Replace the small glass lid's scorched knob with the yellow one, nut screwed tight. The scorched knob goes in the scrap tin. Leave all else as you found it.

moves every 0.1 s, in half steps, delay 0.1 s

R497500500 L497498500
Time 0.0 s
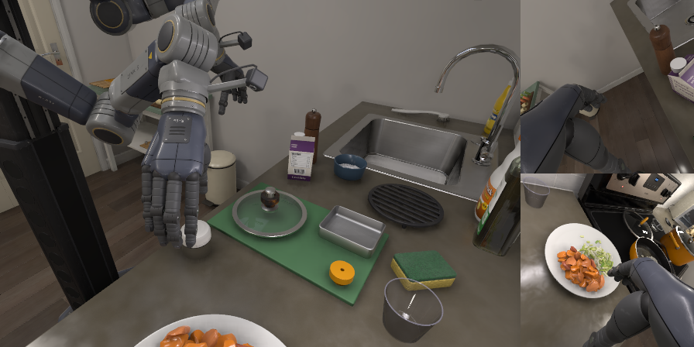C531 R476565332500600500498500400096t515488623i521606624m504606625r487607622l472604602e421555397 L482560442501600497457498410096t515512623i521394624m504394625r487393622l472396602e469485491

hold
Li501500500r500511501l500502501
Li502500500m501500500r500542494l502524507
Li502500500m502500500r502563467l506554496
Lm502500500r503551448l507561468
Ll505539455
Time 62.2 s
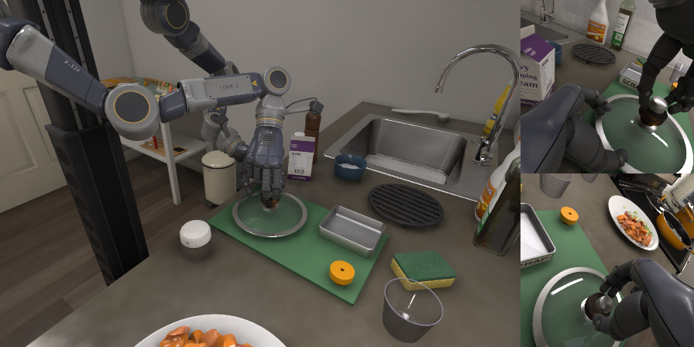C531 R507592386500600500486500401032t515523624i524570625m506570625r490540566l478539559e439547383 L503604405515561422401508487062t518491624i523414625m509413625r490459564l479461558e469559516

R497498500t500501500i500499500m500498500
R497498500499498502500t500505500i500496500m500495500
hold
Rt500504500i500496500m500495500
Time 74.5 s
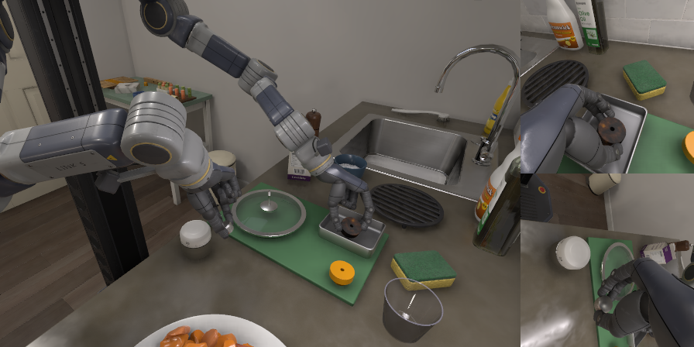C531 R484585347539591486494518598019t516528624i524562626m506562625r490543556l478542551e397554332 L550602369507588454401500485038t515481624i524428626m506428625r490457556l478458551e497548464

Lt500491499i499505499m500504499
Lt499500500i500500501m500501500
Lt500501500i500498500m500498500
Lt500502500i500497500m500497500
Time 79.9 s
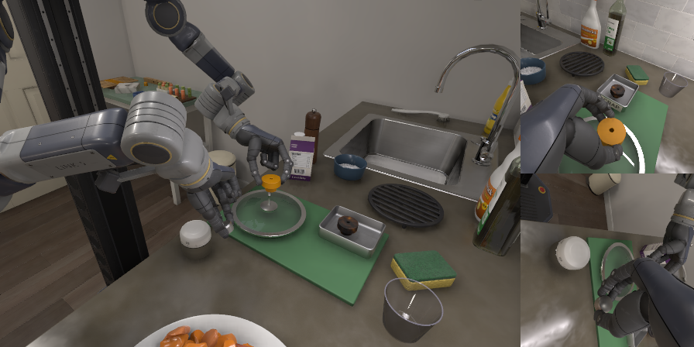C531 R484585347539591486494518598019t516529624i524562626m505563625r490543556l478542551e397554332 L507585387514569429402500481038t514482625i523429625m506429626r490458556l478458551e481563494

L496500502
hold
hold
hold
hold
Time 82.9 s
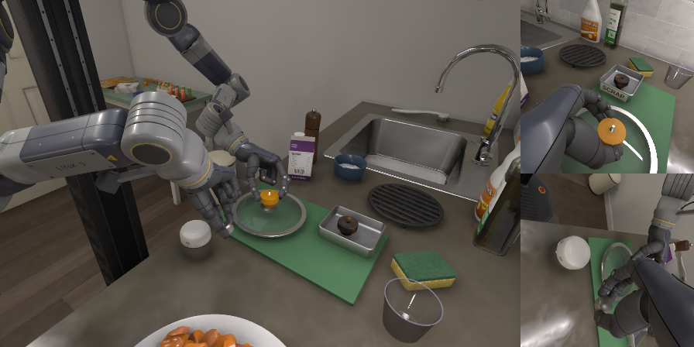C531 R484585347539591486494518598019t515528624i524562625m505562625r490543556l478542551e397554332 L507596388515569429402503482038t514482625i523429625m506429625r490458556l478458551e477565497

R507498515502500504500 Lt500501500i500499500m500498500
R516498532503500510500 Lt500502500i500497500m500497500
R532498558505500516500 Lt500503500i500496500m500496500
R544498582508500523500 L498500503t500507500i500492500m500491500r500501502l500501501
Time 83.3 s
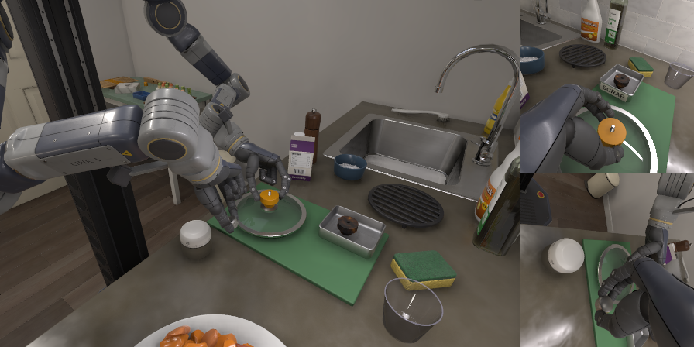C531 R488585354533594488493515599018t514529624i524561625m505562625r490543556l478542551e404552333 L507596388516569429402503482044t514485625i524426625m506426626r490458556l478458551e477565497

R552496595510500527500 L496500512t500509500i500488500m500487500r500503503l501503503
R554496599510500527500e596458546 L493500522i500490500r500502506l500501504
R552498598510502527500e594454557 L492500538500500497500i500494500l500501503
R548500593510502527500t501519494i499494499m500488495e589454571 L488504553498502496500t501501500r500500503l500499504
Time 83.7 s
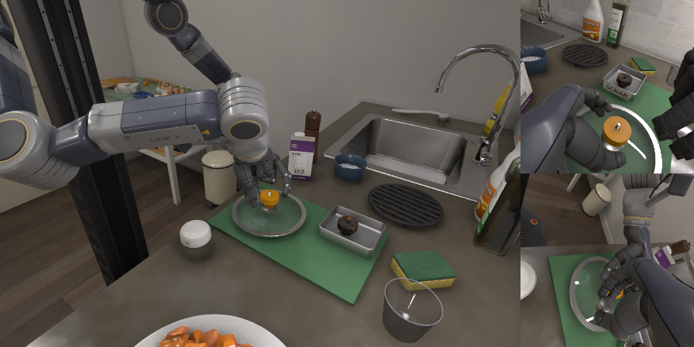C531 R498585372515599494491507599018t514529624i524561625m505562625r490543556l478542551e419545340 L506596391516569429402503482064t514493625i524415626m506414626r490460561l478460554e476565499

R537506575507500520500t501521493i499493498m500487494 L486512557494506495500i500499500r500500502l501501504
R526514552505500514500t502523492i499492498m500486494 L486522552489508494500r500500502l501501504
R512514524 L488528541490506493500r500500502
R501510506t501516495i499496498m500489495 L489528524492506494500r500500502
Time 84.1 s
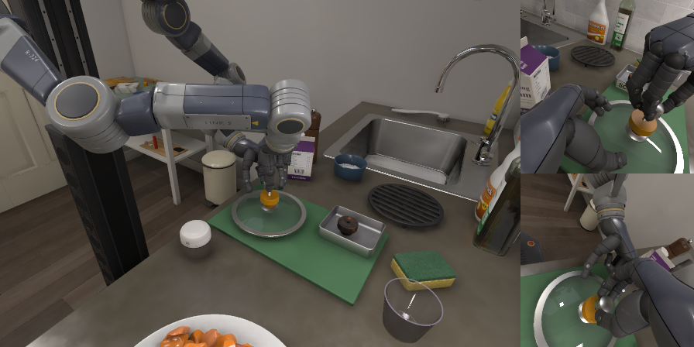C531 R505587387500600499491501600017t515529624i524561625m505563625r490543556l478542551e435537354 L504600403515564425401506485065t515494625i524414626m506413626r490460564l479461559e473560512

R497506498501500498500 L492524511r500500502
L495520506e485506507
Ri499495499 L496516505e480512503
L498516503t498496500i500503500m499503500e481512499
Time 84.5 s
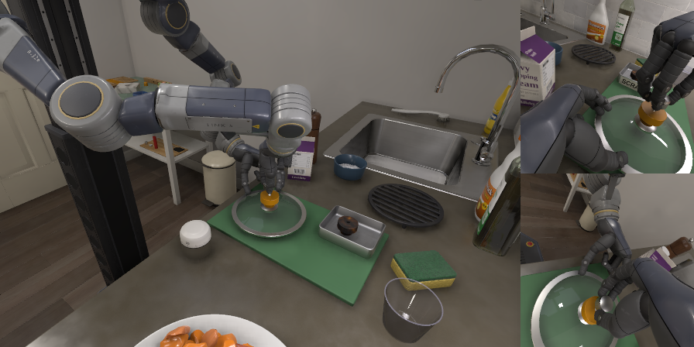C531 R505588387500600500491500600018t515529624i524562625m505563625r490543556l478542551e436537355 L502604405515561422401509487065t518493625i524414626m508412625r490460566l479461559e467559517

Lt497489499i499506500m498507499r500500498l500500498e490508497
Lt497482499i499509500m497511499r500500497l501500497
Lt497486499i500505500m497509499
Lt496495499i501500500m497505500r500500497l501499497
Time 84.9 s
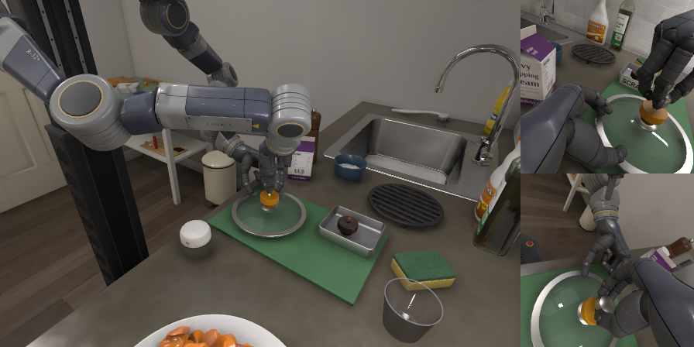C531 R505588387500600500491500600018t515529624i524561625m505563625r490543556l478542551e436537355 L503604405515561422401509487048t520481625i523422626m509415625r490460563l479461557e466560517

Lt496503500i500496500m497503500r500500497
Lt495506500i500496500m497501500l500500498
Lt495507501i500496500r500499497l500500498
R497498498 Lt495508501m497500501r500499499l500499499
Lt495508500i500498500r500498500l500499500
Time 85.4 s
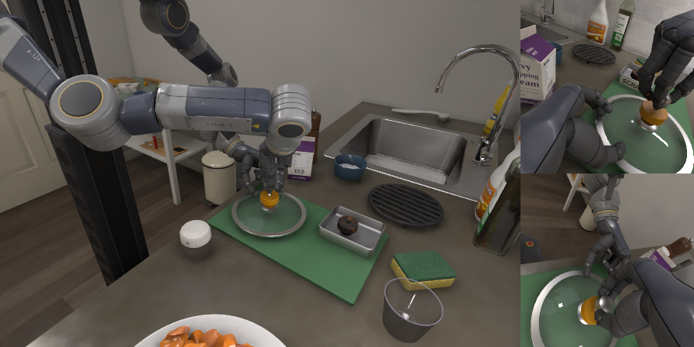C531 R505588387500600500491500600018t515529624i524561625m505563625r490543556l478542551e436537355 L503604405515561422401509487052t520483624i524417626m509415624r490460560l479460554e466560517

Lm497500501r500499502l500500502
Lt496505500i500499500
Li500499500m497499500r500500502l500501502
R501500498 Lt496503500r500501502
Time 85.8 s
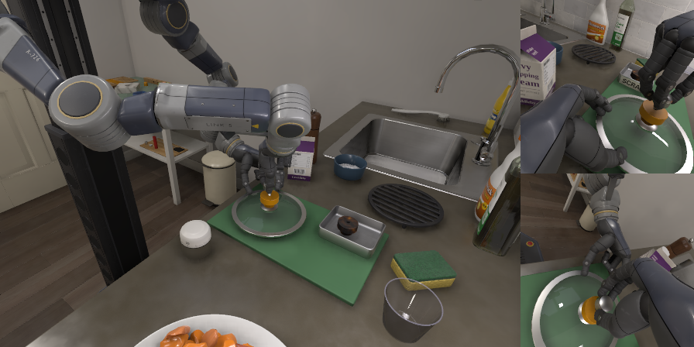C531 R505588387500600500491500600018t515529624i524561625m505563625r490543556l478542551e436537355 L502604405515561422401509487058t519488625i524415626m509415625r490459562l479460556e466560517

R504504498 Lt496503500i500499500l500500502
L500512500
Lr500500501
R498500499 Lt496503500
